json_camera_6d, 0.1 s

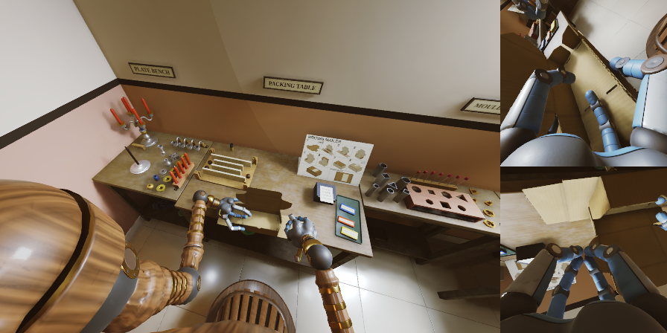R 222 283 858, -6 -11 99, -50 -85 -13, 10, tips 0 -15 179, 15 0 179, 0 15 179, -15 0 179. L -25 291 981, 87 43 23, -23 78 -59, 130, tips 0 75 176, 35 0 179, 1 -74 182, -19 0 178. Base. Camera 1755, 0 -66 -75
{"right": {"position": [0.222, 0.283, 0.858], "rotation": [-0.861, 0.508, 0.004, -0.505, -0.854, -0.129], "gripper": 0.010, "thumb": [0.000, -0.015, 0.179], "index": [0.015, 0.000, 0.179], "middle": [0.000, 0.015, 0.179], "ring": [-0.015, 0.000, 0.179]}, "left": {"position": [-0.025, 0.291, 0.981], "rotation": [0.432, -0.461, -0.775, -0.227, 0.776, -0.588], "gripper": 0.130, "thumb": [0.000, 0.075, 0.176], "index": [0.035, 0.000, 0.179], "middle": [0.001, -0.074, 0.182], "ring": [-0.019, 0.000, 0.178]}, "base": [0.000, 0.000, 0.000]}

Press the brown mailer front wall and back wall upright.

{"right": {"position": [0.222, 0.283, 0.859], "rotation": [-0.861, 0.508, 0.004, -0.505, -0.854, -0.129], "gripper": 0.010, "thumb": [0.000, -0.015, 0.179], "index": [0.015, 0.000, 0.179], "middle": [0.000, 0.015, 0.179], "ring": [-0.015, 0.000, 0.179]}, "left": {"position": [-0.022, 0.292, 0.981], "rotation": [0.428, -0.453, -0.782, -0.252, 0.771, -0.585], "gripper": 0.113, "thumb": [0.000, 0.063, 0.181], "index": [0.034, 0.000, 0.179], "middle": [0.001, -0.067, 0.182], "ring": [-0.020, 0.000, 0.179]}, "base": [0.000, 0.000, 0.000]}
